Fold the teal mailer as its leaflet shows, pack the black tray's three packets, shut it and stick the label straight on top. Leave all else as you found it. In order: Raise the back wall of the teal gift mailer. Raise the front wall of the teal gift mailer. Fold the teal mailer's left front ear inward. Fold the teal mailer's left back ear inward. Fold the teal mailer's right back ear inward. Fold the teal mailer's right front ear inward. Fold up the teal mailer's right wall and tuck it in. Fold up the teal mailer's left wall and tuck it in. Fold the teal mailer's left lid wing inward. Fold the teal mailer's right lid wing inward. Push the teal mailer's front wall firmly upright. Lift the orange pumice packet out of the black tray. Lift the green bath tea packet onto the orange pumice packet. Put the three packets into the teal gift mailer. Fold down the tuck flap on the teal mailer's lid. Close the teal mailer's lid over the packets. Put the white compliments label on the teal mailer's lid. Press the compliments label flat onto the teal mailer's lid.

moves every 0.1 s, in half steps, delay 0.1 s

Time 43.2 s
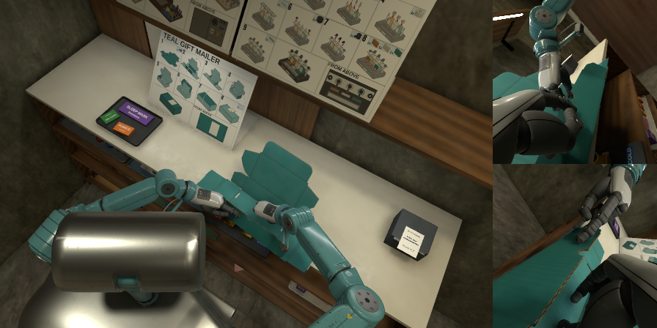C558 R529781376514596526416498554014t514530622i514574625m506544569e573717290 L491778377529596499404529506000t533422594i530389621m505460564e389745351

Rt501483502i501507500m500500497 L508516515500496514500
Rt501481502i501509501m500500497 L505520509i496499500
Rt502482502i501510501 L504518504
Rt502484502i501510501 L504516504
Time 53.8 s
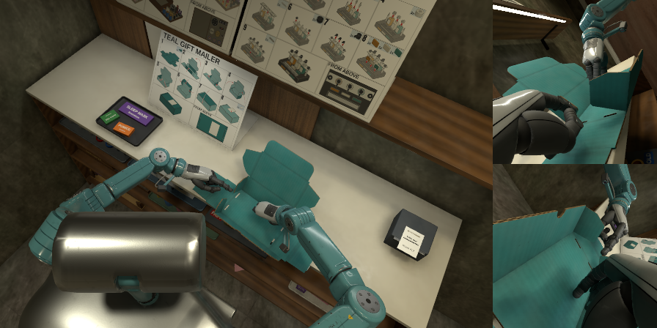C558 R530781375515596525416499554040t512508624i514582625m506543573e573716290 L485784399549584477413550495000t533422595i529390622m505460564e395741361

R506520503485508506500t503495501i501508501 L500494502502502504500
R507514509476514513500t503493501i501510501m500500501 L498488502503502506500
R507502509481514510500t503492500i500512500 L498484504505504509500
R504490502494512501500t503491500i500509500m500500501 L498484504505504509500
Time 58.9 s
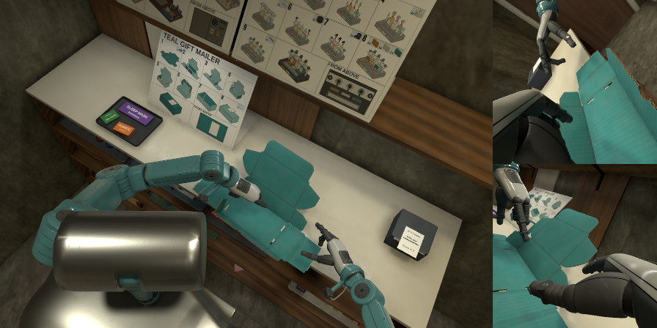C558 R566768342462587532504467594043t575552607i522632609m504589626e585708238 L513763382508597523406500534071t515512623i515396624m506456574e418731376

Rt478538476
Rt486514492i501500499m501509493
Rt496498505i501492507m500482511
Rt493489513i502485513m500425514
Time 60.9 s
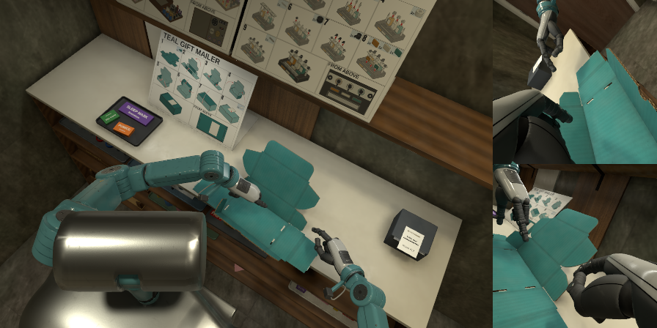C558 R566768342462587532504467594000t533578594i529610621m505540564e578721235 L513763382508597523406500534071t515512623i515396624m506456574e418731376

Re470540500
hold
hold
hold
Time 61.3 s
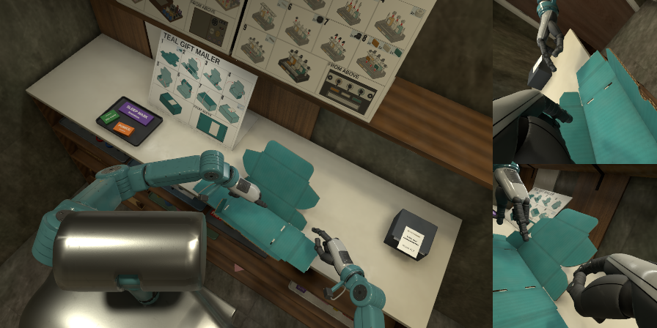C558 R566768342462587532504467594000t533578594i529610621m505540564e573729234 L513763382508597523406500534071t515512623i515396624m506456574e418731376

hold
R501508506502502504500 L500532500t500497501i500505501
R503516512501504506500 L502562500t500491501i500510501
R504520515499504506500 L502568498t500489501i500513501
R505520513499504506500 L500556498t500488500
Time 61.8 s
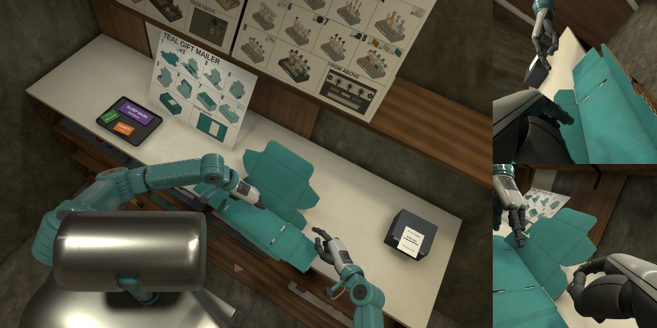C558 R566770343460586533506466594000t533578594i529610621m505540564e572730235 L513769382508597523406500534065t515509624i515401626m506456574e417733374

R505520513499504506500 L500542500t500495501i500501500
R503518512499504506500 L500534500t500485501i500511501m500500498
R503516512499504506500 L500530500t500497500i500501500m500500501
R503516510499504506500 L500528500t500488500i500511500m500500499
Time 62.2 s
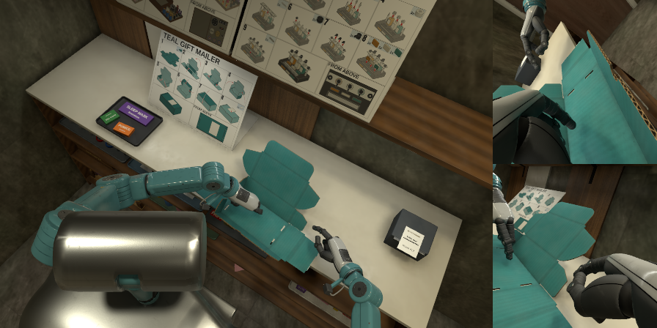C558 R567773346457584534510467594000t533578594i529610621m505540564e570733239 L513779382508597523406500534049t515497625i515410626m506456574e417736371

R503516510500506504500 L500520500t501481498i501517498m500500497
R503520512500508504500 L498520500t500504499i500494499m500500501
R500536520500516504500 L498522502t501506499i500491499
R493550527500524504500 Lt502511499i500486499
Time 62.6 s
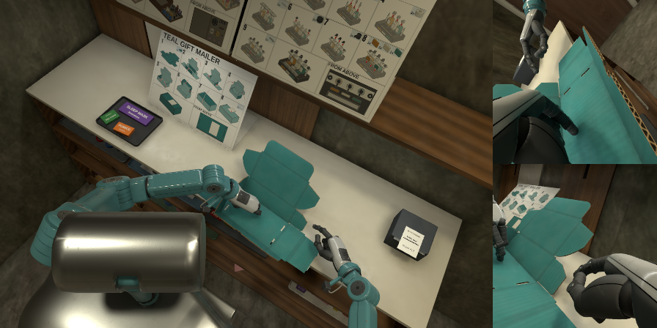C558 R567777348456582535515468594000t533578594i529610621m505540564e568735241 L514781382509597523406501534035t514488625i515421626m506456572e417736371

R487548529498524504500 Lt502511500i500487499
R484536530498516502500 Lt503511500i501492499
R478524534500508500500 Lt504512500
R472518533 Lt505512500i501503501
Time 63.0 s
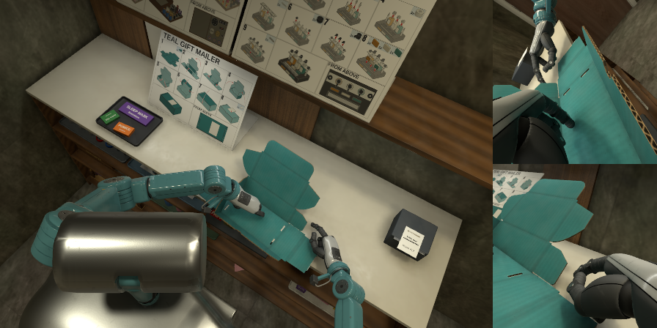C558 R565786354459582541530470591000t533578594i529610621m505540564e564740244 L514781381509597524406500534046t513492624i515405625m506457575e418736371

R469510523 Lt505513500i500506501
R470504513
R474502501 Lt504504500i500505501
R477498491 Lt503489500i501512501m500500498
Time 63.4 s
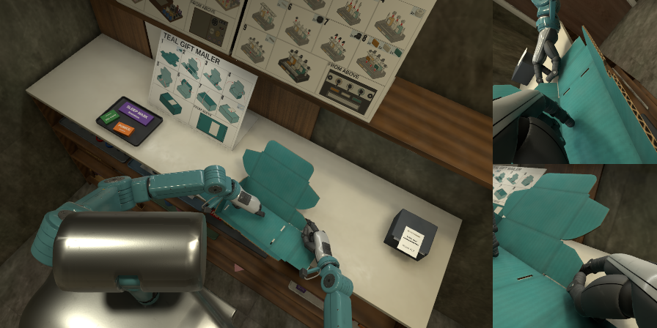C558 R559788359460582541531469590000t533578594i529610621m505540564e561743248 L515781381509597524406500534054t513500624i515405625m506457575e418736371

R482498480 L492518503498500502500t503476500i502521501m500500497
R485496472500496496500 Lt503464497i502533498
R488492468505490493500i501499500 Lt503467497i502530498m500500497
R485484470507484489500i501499500 Lt503484499i502517499m500500497
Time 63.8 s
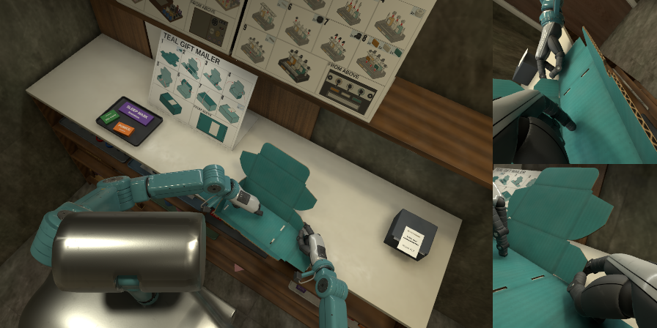C558 R556788355460582542530469590000t533578594i528610621m505540564e560743244 L514781382509597523406501535038t513489625i515416626m506456572e418736371

R476480479510480485500 Lt502504501i501500501m500500497
R469480492510476481500 Lt501514502i501493501m500500497
R467486508512476481500 Lt500517502i500490501m500500497
R467492522512478483500i502500500 Lt501517502i500488501m500500497
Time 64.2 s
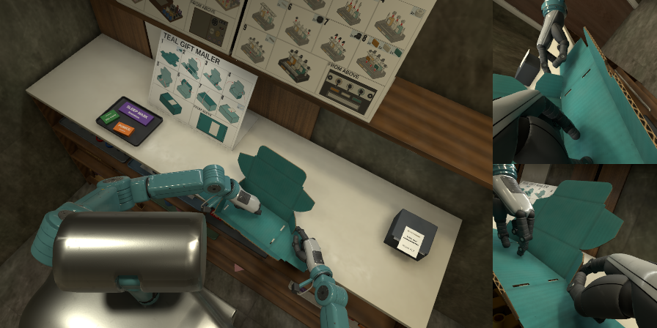C558 R551784351464583542514461591000t533578594i528609621m505540564e563740239 L514781382510597523406502535016t514473623i515428625m506456569e417736371

R472500533510480485500i502501500 Lt501516502i500488501m500500497
R477508542510480485500i502501500 Lt501515501i500487500m500499499
R488516547510480485500 Lt502514501m500500501
R497518546508482485500i501501500 Li500492500m500500503
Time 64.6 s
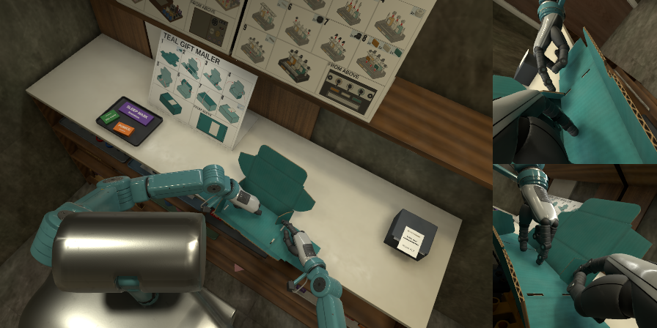C558 R546784357467584543496453588000t533578594i529609622m505540564e563741245 L514781381510597523406501535028t513481624i515420626m506456565e418736371

R502516536505486489500 Lt503512500m500500504
R503512527503492492500 Lt503511500m500500504
Ri500501499 Li501497500m500500503
R504502500i499501499 Lt503508500i501497500m500500503
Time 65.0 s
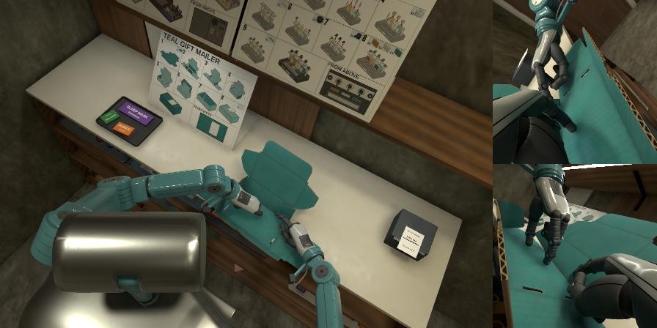C558 R545787364469584544483450585000t533578594i530610622m505540564e560744254 L514781381509597523406501535038t512488624i514414626m506456569e418736371

R503498488498504504500
R503492478495508507500
R502486466493512509500i499500500
R503484456493512509500i499499500 Lm500500501
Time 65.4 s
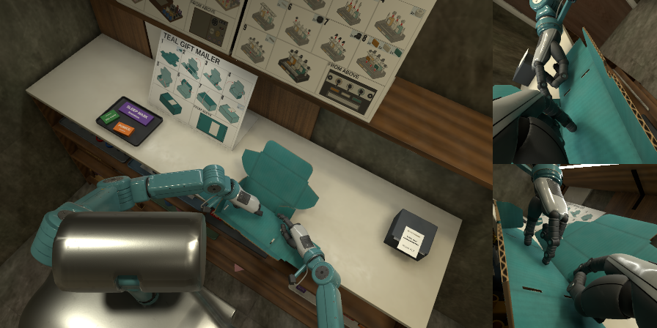C558 R546786362469584544486450586000t533578594i530611621m505540564e561743252 L514781381510597523406501535039t512489624i515414626m506456572e418736371

R514488449497502506500i499499501
R527496445502490498500
R536498434506482487500
R539498424507478479500
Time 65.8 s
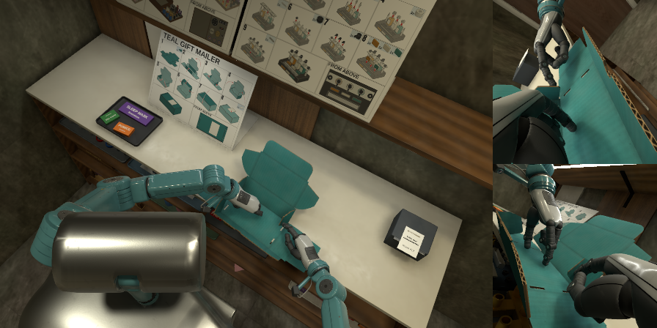C558 R548783351467584542489452587000t533578594i529610621m505540564e564740241 L514781381509597523406501535041t513491624i515413626m506456573e418736371

R535498422507478475500 Li500497500
R523500428507482477500
R498510435502486482500
R477518441499490488500e495478453
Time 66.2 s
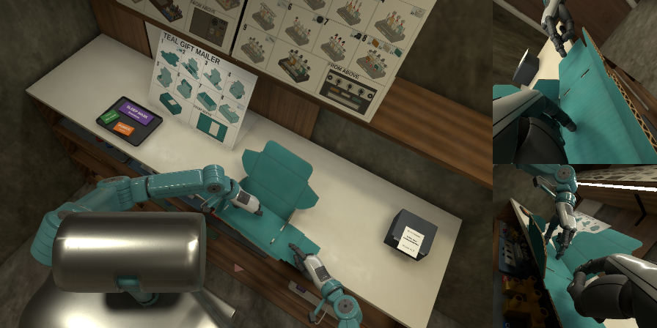C558 R555783335475587543468451581000t533578594i529610622m505540564e565735229 L514781381509597523406501535044t513493624i515413626m506456573e417736371

R466522448499492492500e493482457
R463522453499494494500
R468518468498496496500
R474512483498496498500
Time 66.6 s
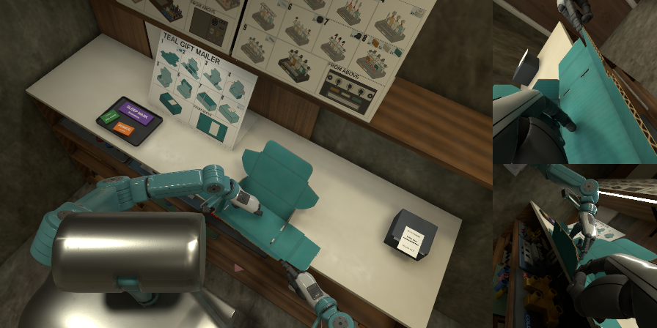C558 R549787323479589541460454579000t533578594i529610622m505540564e563731220 L514781381509597523406501535046t513495624i514413626m506456573e417736371

R472510499
R466508512
R471506521
R483502526500496500500
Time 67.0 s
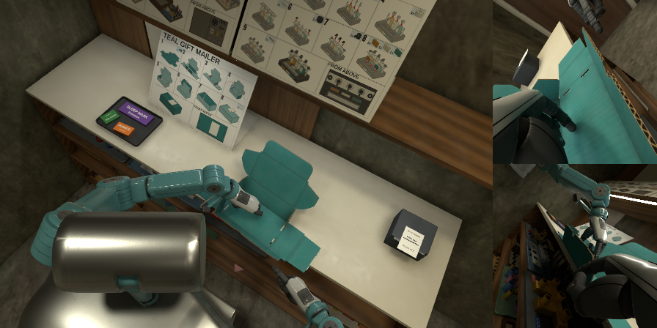C558 R543789322479589540458455579000t533578594i529610622m505540564e562732219 L514781381509597523406501535046t513495624i514413626m506456573e417736371

R496500530
R507498529500496500500
R519496524500496502500
R530494522
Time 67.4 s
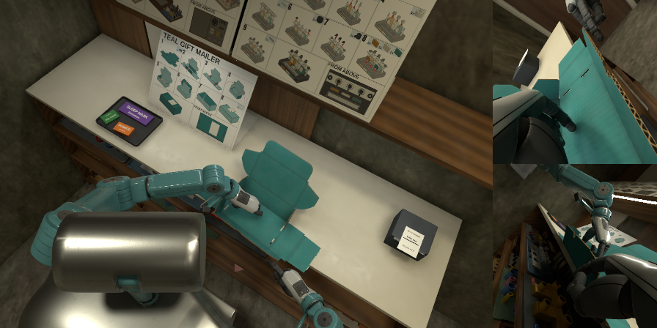C558 R541789327479589540456455578000t533578594i529610622m505540564e562734224 L514781381509597523406501535046t513495624i514413626m506456573e417736371

R533488528498496504500
R530480538495496505500
R519478547495494505500i500501499
R504478551495494505500
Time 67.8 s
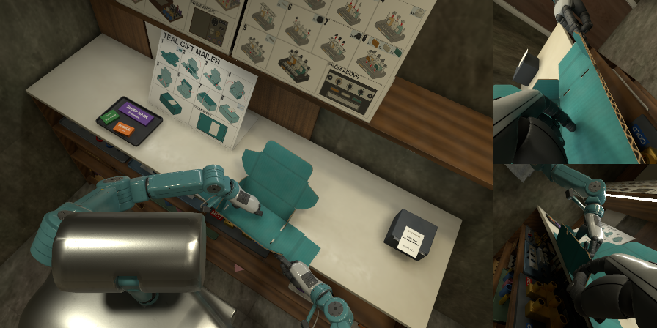C558 R547786333475589538455455577000t533578594i529609622m505540564e565735230 L514781381509597523406501535046t513495624i514413626m506456573e417736371

R490482551495494507500
R478490546495496507500
R467500536495496505500
R460506530495496505500i500504499e498508534
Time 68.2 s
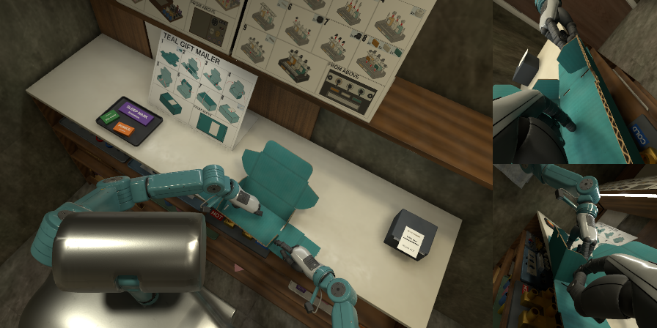C558 R545783342469589534454455576000t533578594i529608622m505540564e566737241 L514781381509597523406501535046t513495624i514413626m506456573e417736371

R455512519495494505500
R459516509495494505500
R468516500496496504500
R480512498496498502500
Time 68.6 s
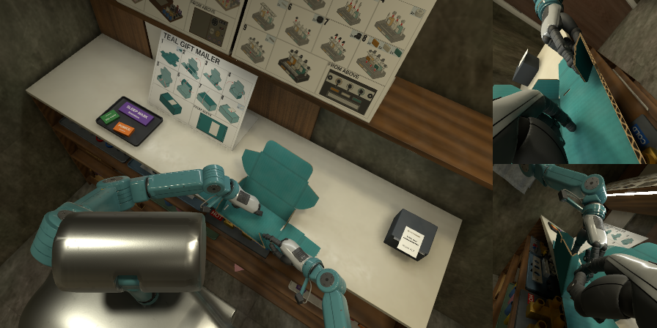C558 R536784346465589530453456576000t533578594i529612621m505540564e565740246 L514781381509597523406501535046t513495624i514413626m506456573e417736371

R490508499
hold
Ri500499500
hold
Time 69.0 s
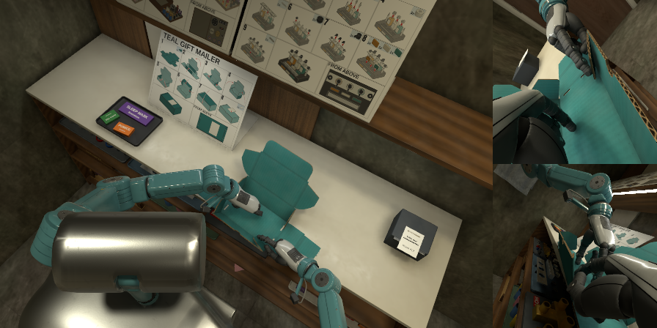C558 R533786346464589528452457576000t533578594i529612621m505540564e564740247 L514781381509597523406501535046t513495624i514413626m506456573e417736371

Ri500498500
hold
R504502502t500499501i501498501
R510502503502500500500i501498501
R518500504506500499500
R526498505508502499500i500498501
